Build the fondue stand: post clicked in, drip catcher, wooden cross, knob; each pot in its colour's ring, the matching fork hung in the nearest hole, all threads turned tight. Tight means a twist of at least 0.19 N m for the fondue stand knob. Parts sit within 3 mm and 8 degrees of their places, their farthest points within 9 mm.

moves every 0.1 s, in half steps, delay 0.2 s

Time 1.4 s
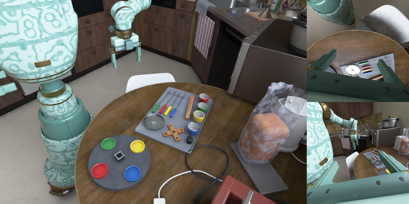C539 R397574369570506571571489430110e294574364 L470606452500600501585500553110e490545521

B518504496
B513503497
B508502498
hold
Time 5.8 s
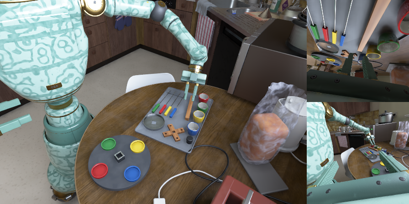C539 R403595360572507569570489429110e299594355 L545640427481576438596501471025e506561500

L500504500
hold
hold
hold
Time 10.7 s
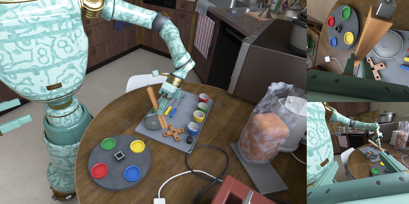C539 R403595360572506569570489429110e299594355 L507630391461582457535556575018e509570483

L458490463513474523500
L457492462515474521500
L457492462515476521500
L458494463513476523500
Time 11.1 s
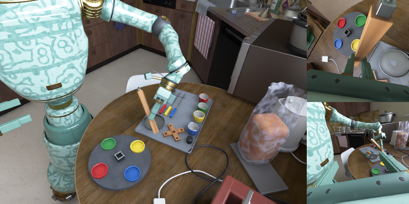C539 R403595360572506569570489429110e299594355 L498628383456579458510551585018e509572477

L459496465513474523500
L459496465515474521500
L458498463515476521500
L461498464515476521500
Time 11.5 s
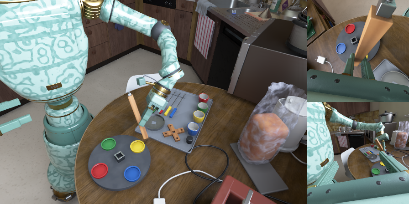C539 R403595360572506569570489429110e299594355 L489627375450576457485541590018e508575470

L462498465515474521500
L463500467513474523500
L467502469513476523500
L468502471515476521500
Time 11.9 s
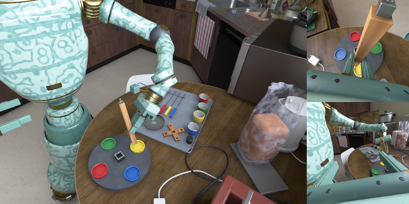C539 R403595360572506569570489429110e299594355 L480627366446572456462526589018e507577463

L469504473515474521500
L473512475514476520500
L477518480511480517500
L485518486505486511500
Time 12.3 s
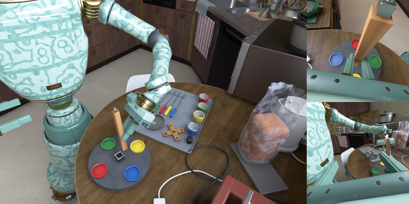C539 R403595360572506569570489429110e299594355 L473629360443567453443508581018e505580457

L493514493502494506500
L496506498501498502500
hold
hold
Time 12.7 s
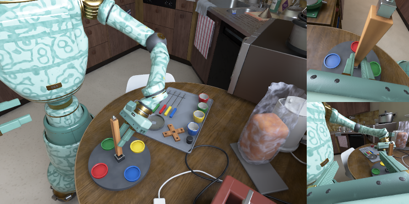C539 R403595360572506569570489429110e299594355 L471632357442565451435500576018e503583455

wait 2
L500502500
L500506500501500497500
L499508498
L499510498
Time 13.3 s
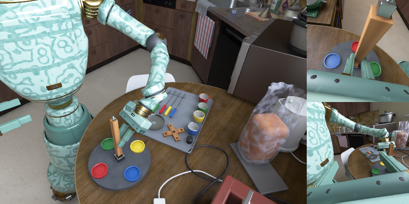C539 R403595360572506569570489429110e299594355 L470632357442565451435500576018e503583454

L498512501
L501510502
L500508500
L500504500
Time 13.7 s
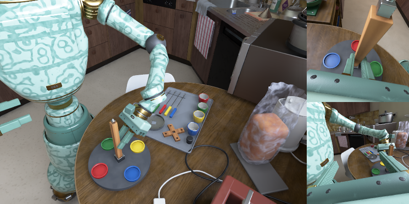C539 R403595360572506569570489429110e299594355 L470635357443566451435501576018e502584454

hold
hold
hold
hold
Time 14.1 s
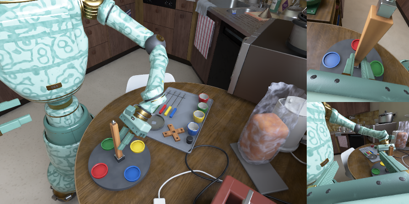C539 R403595360572506569570489429110e299594355 L470636357443566451435501576018e502584454

hold
hold
L500496500
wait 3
L500504500
L500508500
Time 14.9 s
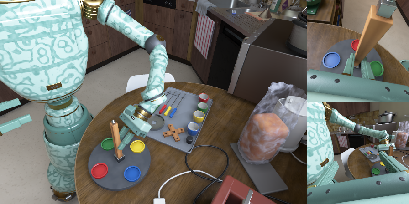C539 R403595360572506569570489429110e299594355 L470636356443566451435501576018e502584454

L498512501
L498516501
L497518499
L497518499
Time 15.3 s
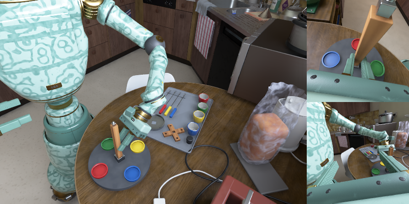C539 R403595360572506569570489429110e299594355 L470638357443566451435501576018e502585453

L497520499
L496526498
L496528498
L496528498
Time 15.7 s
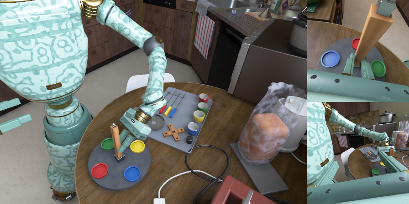C539 R403594361572506569570489429110e299594355 L470640356442565450435501576018e501586453

hold
hold
L497516499
L497510499
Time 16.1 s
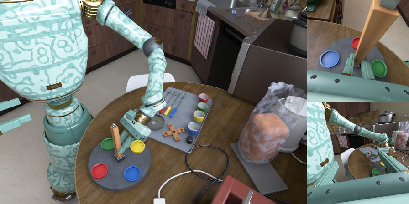C539 R403594361572506569570489429110e299594355 L470641356442565450435501576018e500587453

L500502500
L501492502
L501486502
L501482502
hold
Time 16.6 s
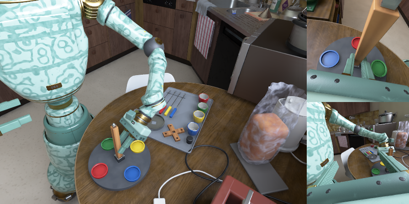C539 R403595360572506569570489429110e299594355 L470641356443565451435501576018e500587453

hold
hold
hold
hold
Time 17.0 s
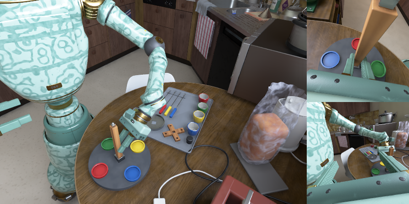C539 R404594360572506569570489429110e299594355 L470639356443566451435501576018e501585453

hold
L502502503
L502504503
hold
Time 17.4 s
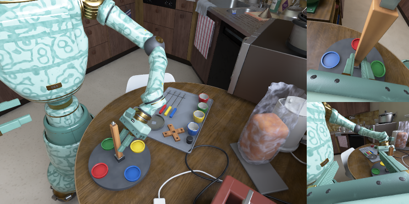C539 R403595360572506569570489429110e299594355 L470639356443566451435501576018e501586453

hold
hold
L502504503
L502506503
L501512502500500500500
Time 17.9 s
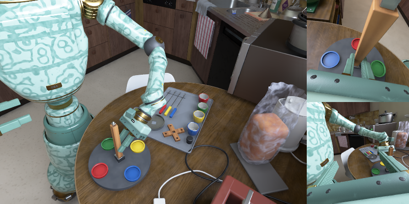C539 R403595360572506569570489429110e299594355 L470639356443565451435501576018e501586453

L500516500
L498516501
L497524499
L496530498
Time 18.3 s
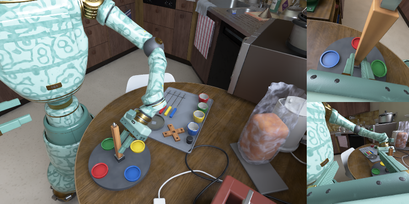C539 R403594361572506569570489429110e299594355 L470641356442565450435501576018e500587453

L496532498
L496532498
L496530498
hold
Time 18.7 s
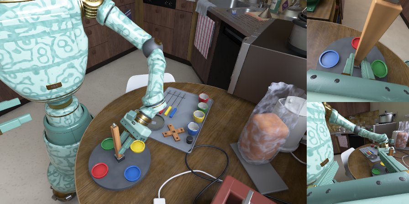C539 R403594361572506569570489429110e299594355 L470642356442564450435501576019e499588453

hold
L497522499
L497516499
L497510499
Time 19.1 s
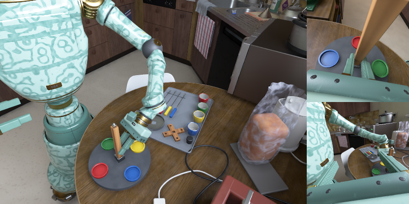C539 R403594361572506569570489429110e299594355 L470643356442564450435501576018e499589453

L500502500
L500494500
L501488502
L501484502
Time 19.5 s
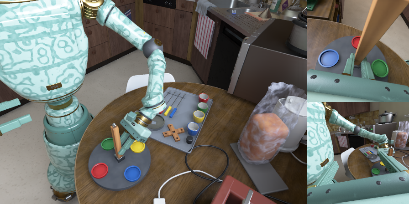C539 R403595360572506569570489429110e299594355 L470643356442564450435501576018e499588453

L501480502
hold
hold
hold
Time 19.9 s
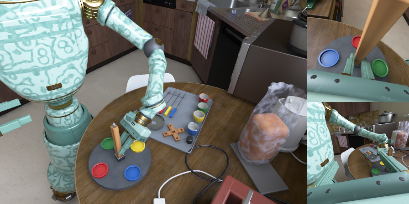C539 R404594360572506569570489429110e299594355 L470642356443566451435501576018e500588453

hold
hold
hold
L501504502500500500500
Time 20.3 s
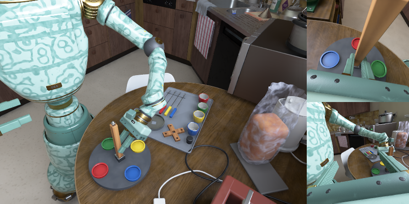C539 R403595360572506569570489429110e299594355 L470640356442565450435501576018e500587453

L501510502
L499514503498498501500
L499518503
L498518501
L497526499
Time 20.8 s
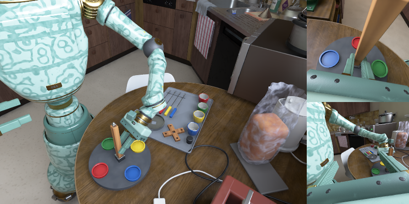C539 R403595360572506569570489429110e299594355 L470642357442564450435501576018e500588454

L496532498
L496536498502500499500
L496536498
L496530498
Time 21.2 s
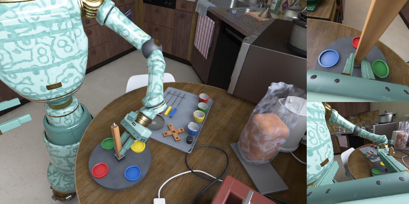C539 R403594361572506569570489429110e299594355 L470644356442563448435501576019e499589453

hold
hold
L496520498
L496514498
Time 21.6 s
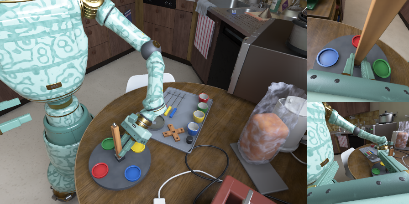C539 R403594361572506569570489429110e299594355 L470646356441562448435501576018e498591453

L497508499
L498498501
L498490501
L499482503
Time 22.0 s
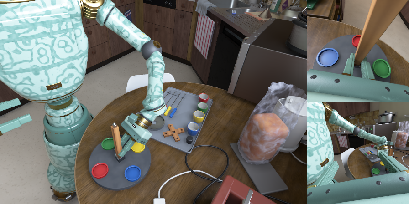C539 R403595360572506569570489429110e299594355 L470646356441563449435501576018e498591453

L501478502
L500474500
hold
hold
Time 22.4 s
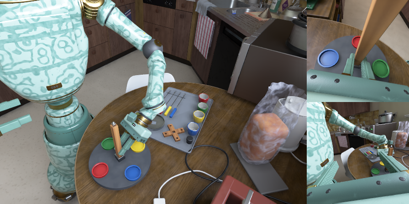C539 R403594360572506569570489429110e299594355 L470643357442564449435501576018e499589454

hold
hold
hold
hold
hold
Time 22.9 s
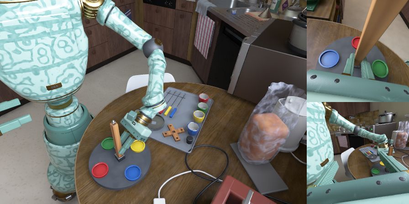C539 R403595360572506569570489429110e299594355 L470643357442564449435501576018e499588454

L500498500
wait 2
L500494500
L500492500e507490500
L500488500
L501486502498498501500
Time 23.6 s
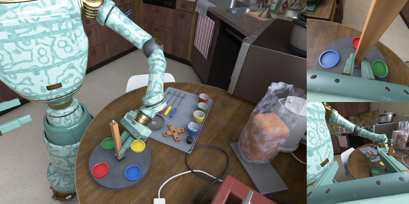C539 R403595360572506569570489429110e299594355 L470642357442564449435501576018e500588454

L501488502
L498492501498500501500
hold
hold
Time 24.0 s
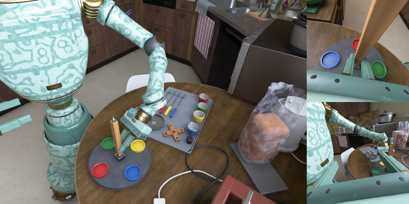C539 R403595360572506569570489429110e299594355 L471640357442563448434501575018e501586455

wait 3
L499502503
L499504503
L501508502
L500510500
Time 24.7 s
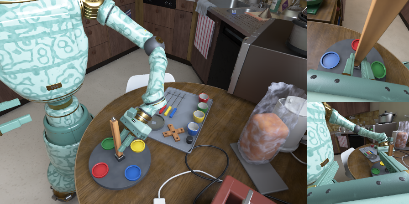C539 R403595360572506569570489429110e299594355 L470640357442563448434501575018e501587455

L498508501
L500506500
hold
hold
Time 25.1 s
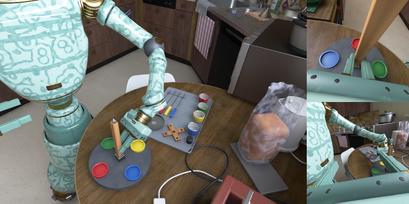C539 R403595360572506569570489429110e299594355 L470642357442563448434501575018e500588455

hold
L499502503
L499508503
L500516500
L498520501
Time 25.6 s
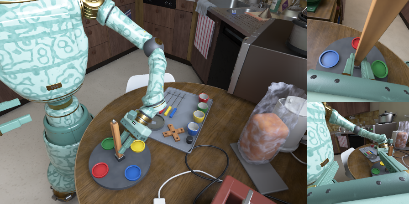C539 R403595360572506569570489429110e299594355 L470642357442563448434501575018e500588454

L497520499
L497518499
L497520499
L497522499
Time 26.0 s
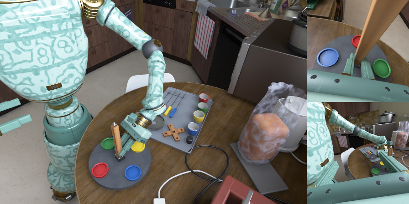C539 R403594360572506569570489429110e299594355 L470645357442562448434501575018e499590454

L497522499
hold
L497518499
L497514499
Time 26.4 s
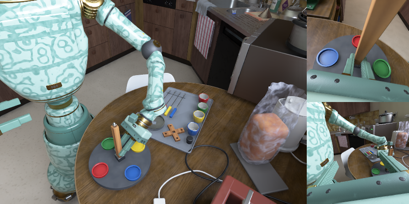C539 R403594361572506569570489429110e299594355 L470646357441561447434501575018e498590454

L498510501
L498506501
L499504503
L499502503
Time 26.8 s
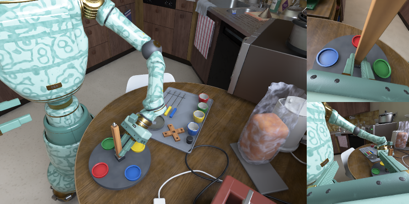C539 R403595361572506569570489429110e299595355 L470646357441561448434501575018e498590454

hold
hold
L501500502
L501498502
L501496502
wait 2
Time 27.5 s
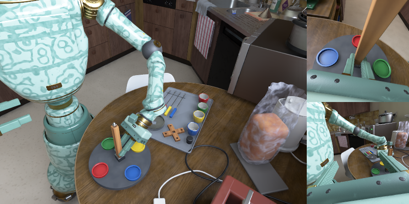C539 R403595360572506569570489429110e299594355 L470646357441562448434501575018e499590454

L499496503501500497515
hold
hold
L500498500
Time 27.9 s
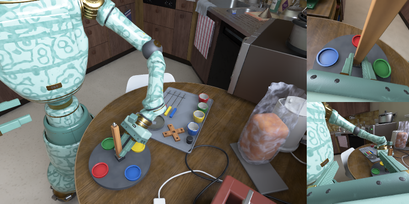C539 R404595360572506569570489429110e299594355 L470646357442562448434501575032e499590454

L503496501
L507490507
L516484516501502497500
L524478525499506491500
